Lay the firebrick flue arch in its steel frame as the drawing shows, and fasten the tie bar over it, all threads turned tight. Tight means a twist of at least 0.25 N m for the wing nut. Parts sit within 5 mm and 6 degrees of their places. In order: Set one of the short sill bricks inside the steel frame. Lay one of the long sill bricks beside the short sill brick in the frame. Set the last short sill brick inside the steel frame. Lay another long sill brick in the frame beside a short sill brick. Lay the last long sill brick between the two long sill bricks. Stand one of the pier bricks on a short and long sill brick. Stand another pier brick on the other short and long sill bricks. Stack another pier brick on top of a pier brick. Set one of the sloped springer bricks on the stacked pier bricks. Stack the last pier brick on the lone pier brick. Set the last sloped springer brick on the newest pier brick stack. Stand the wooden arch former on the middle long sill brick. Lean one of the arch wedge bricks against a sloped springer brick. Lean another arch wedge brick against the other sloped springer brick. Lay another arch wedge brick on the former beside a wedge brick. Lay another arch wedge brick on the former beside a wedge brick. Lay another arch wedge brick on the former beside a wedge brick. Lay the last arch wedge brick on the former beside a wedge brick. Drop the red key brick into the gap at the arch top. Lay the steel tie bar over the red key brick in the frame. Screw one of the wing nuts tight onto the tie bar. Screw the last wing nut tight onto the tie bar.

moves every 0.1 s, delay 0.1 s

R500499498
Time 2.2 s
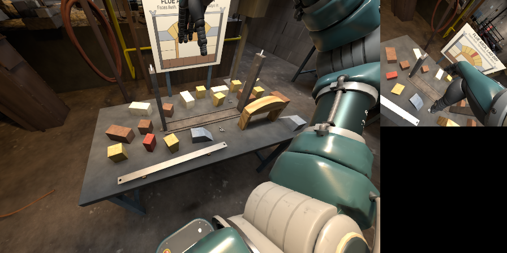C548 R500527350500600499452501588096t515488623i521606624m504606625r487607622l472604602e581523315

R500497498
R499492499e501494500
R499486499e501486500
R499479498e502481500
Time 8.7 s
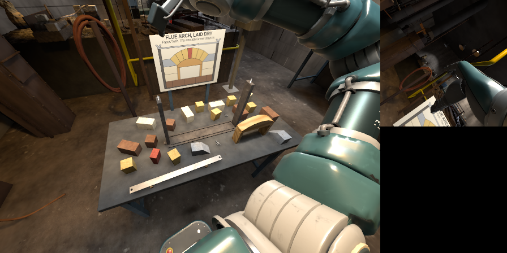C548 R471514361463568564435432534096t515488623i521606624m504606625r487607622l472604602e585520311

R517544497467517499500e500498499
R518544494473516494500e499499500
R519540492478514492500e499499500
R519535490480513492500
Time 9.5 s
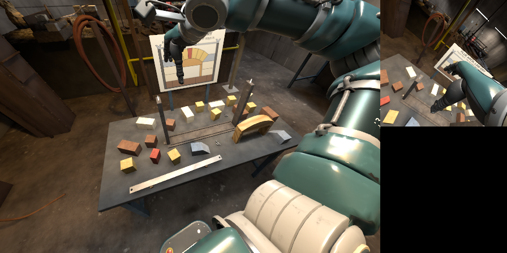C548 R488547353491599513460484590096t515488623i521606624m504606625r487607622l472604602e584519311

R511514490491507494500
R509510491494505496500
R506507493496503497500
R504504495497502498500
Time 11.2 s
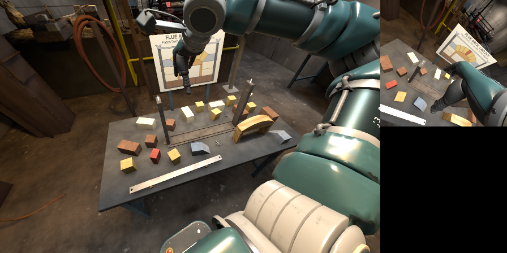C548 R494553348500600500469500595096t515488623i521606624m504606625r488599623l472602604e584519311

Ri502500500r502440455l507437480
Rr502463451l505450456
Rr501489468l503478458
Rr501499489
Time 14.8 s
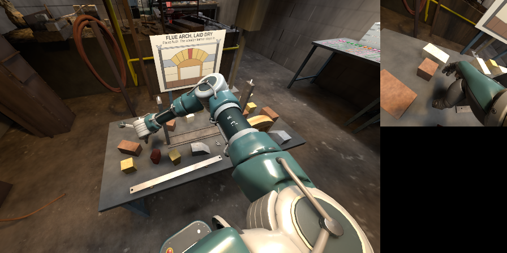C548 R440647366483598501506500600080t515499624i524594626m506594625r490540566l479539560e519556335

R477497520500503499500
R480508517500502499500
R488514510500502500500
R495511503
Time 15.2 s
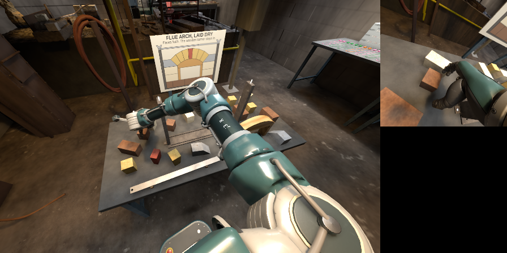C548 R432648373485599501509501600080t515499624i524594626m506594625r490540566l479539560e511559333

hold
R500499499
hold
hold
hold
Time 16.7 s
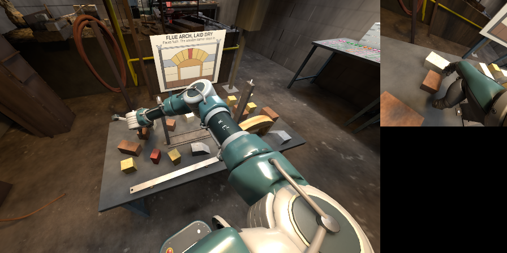C548 R432646374484599501510500599080t515499624i524594626m506594625r490540566l479539560e510560333

R499464498
R499469498
R499478499
R500490499
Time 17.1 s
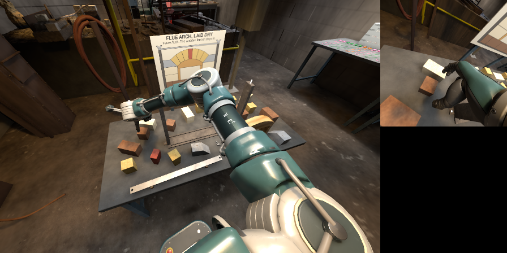C548 R431632374484599501510500599080t515499624i524594626m506594625r490540566l479539560e512552334

hold
hold
hold
B500498503
B499494511
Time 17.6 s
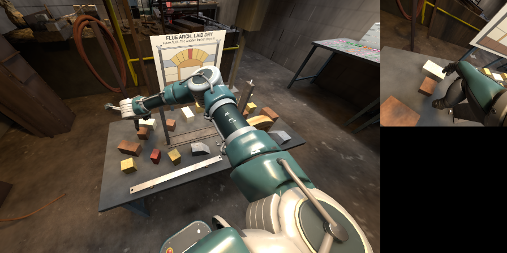C548 R431631374484599501510500599080t515499624i524594626m506594625r490540566l479539560e513550334

B498487524
B497480537
B497473548
B497467557
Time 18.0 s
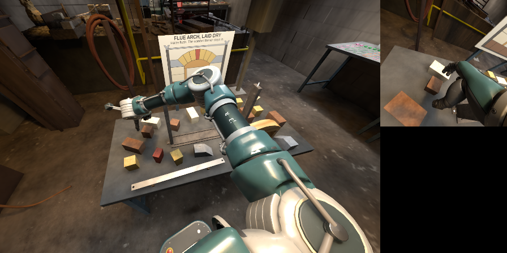C548 R432631374484599501510500599080t515499624i524594626m506594625r490540566l479539560e514550333

B496463565
B496460571
B496458576
B497456578
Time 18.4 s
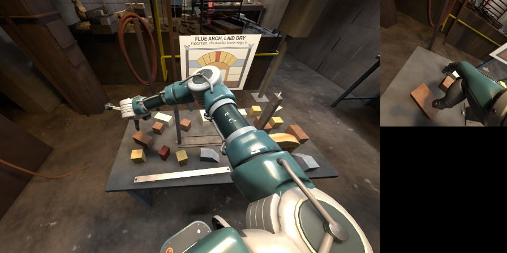C548 R432631374484599501510501599080t515499624i524594626m506594625r490540566l479539560e514551333

B497456578
B497458575
B496461570
B496464564
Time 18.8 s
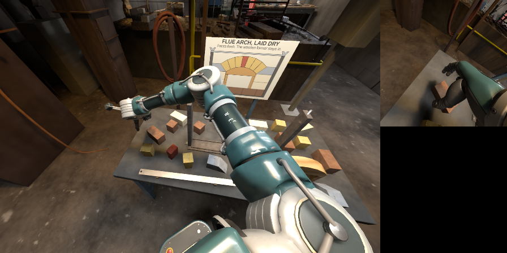C548 R431631374484599501510501599080t515499624i524594626m506594625r490540566l479539560e513551334

R499499498 B497469556
B497474547
B498481535
B498487523
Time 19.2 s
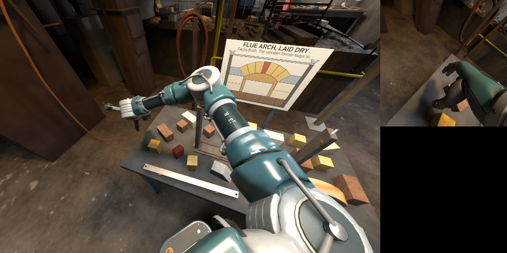C548 R431631374484599501510501599080t515499624i524594626m506594625r490540566l479539560e512551333

B499494510
hold
hold
hold
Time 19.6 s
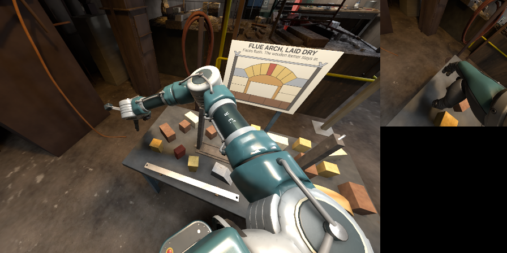C548 R431631374484599501510500599080t515499624i524594626m506594625r490540566l479539560e512551334

hold
R510498502500498500500
R520496506501496501500
R532492511502494502500
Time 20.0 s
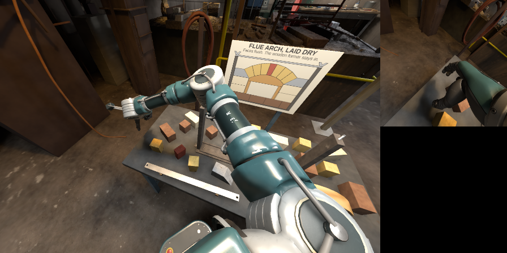C548 R436631376484599501507500600080t515499624i524594626m506594625r490540566l479539560e518550335

R540489514502492502500e545491506
R547483519502488502500e555488503
R550478523503484503500e561488499
R550473526503481505500e562488494
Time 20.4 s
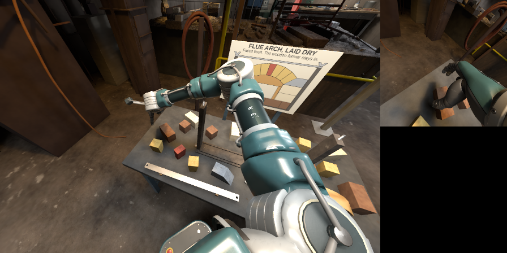C548 R451625382481598501493497600080t515499624i524594626m506594625r490540566l479539560e534546336

R546471527503480505500
R539477524503482505500
R534485521502484504500e530495491
R531491518501485504500e523497492
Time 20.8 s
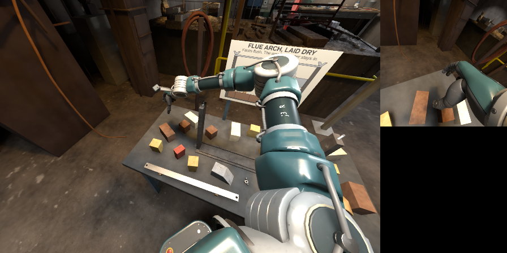C548 R469616393473596498467493594080t515499624i524594626m506594625r490540566l479539560e557542332

R530500515502485504500e523515494
R531514511502485504500e527538493
R531524507501485504500
R528536501501485504500e516550492
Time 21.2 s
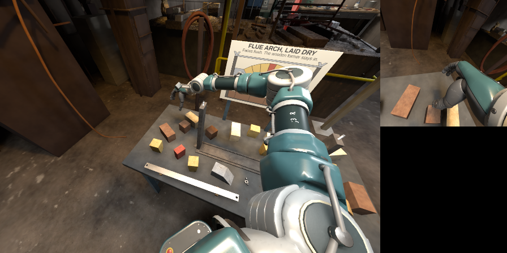C548 R484620399468594491445489583080t515499624i524594626m506594625r490540566l479539560e570553328

R521548493501485504500
R515554488501490503500
R510549488501495502500
R505540489
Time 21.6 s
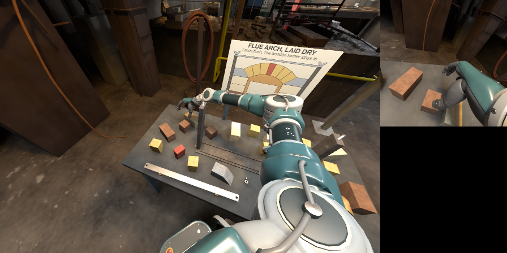C548 R491641396464592487434485574080t515499624i524594626m506594625r490540566l479539560e573571325

R502530491
R500517494
hold
hold
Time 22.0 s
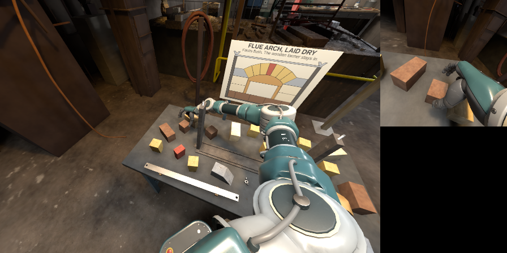C548 R491649394464592487434485573080t515499624i524594626m506594625r490540566l479539560e572576324

hold
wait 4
R498508497t500505500i500496500m500496500
R497517497500499499500t500506500m500495500e491510501
R497521497t500506500i500496500e489512501
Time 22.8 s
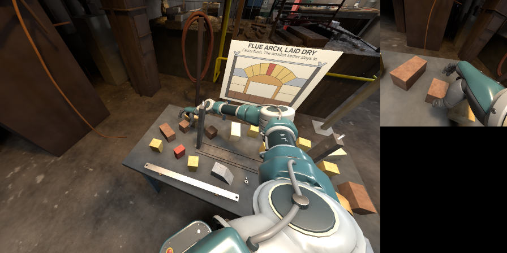C548 R491653393465593486433485573074t515502624i524591626m506591625r490540566l479539560e571578324

R497518498t500506500i500496500m501495500
R499513497t500505500i500495500m501495500
R499507498t500505500i500495500m500495500
R500503499t500505500i500495500m500495500
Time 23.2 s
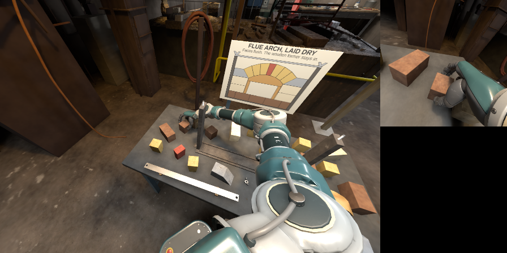C548 R491659393465593486433485573063t515508624i524587625m507586625r490540566l479539560e568581324

R500501499t500505500i500495500m500495500
Rt499500500i500495500m500495500
Rt499499500i500495500m500495500
R499499498t499500500i500500499m500499500
